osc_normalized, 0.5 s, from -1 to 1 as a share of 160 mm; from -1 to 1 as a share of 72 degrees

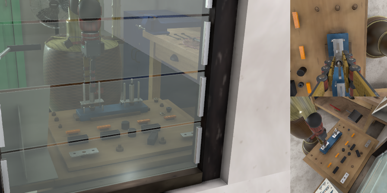R 472 -118 138, -1 1 -100, -100 8 1, 16. Base. Camera 1772 -566 596, -83 43 -34, 45 89 2

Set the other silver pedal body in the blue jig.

[-0.002, 0.000, -0.088, 0.000, 0.000, 0.000, 1.00, 0.000, 0.000, 0.000]
